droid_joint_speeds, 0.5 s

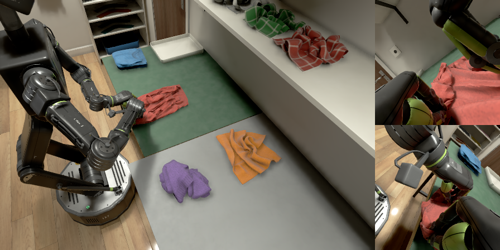R joints 49 62 -75 119 86 -49 -38, 337 -156 856, -1 0 -100, 9 100 0, 0, tips 16 39 125, 23 50 126, 4 47 126, -12 47 122, -28 49 109. L joints 22 9 -83 103 -47 -99 85, 384 -21 827, 51 11 -85, -84 -17 -52, 0, tips 16 -39 123, 22 -47 125, 5 -48 126, -13 -47 122, -28 -49 109. Torso joints 457. Base. Camera 224 -1034 1803, 28 59 -76, 91 -42 0

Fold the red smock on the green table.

[0.02, 0.00, 0.01, 0.00, 0.02, -0.03, 0.01, 1.00, 0.000, 0.000, 0.000, 0.000, 0.000, 0.000, 0.000, 0.000, 0.000, 0.000, 0.000, 0.000, 0.000, 0.000, 0.000, 0.02, 0.02, 0.04, 0.11, 0.06, -0.01, -0.09, 1.00, 0.000, -0.002, -0.001, 0.000, 0.000, 0.000, 0.000, 0.000, 0.000, 0.000, 0.000, 0.000, 0.000, 0.000, 0.000, 0.000, 0.000, 0.000, 0.000]
